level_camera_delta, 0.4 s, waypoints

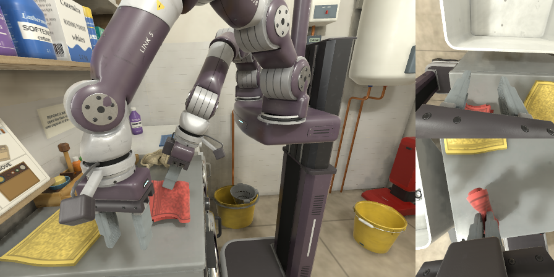R -113 269 422, -43 90 -3, -5 1 100, 8. L -145 259 241, 1 100 0, -99 1 10, 48. Base. Camera 416, -1 34 94, 100 4 0

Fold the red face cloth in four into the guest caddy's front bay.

R440461538500501504497 L500500500 B500500500
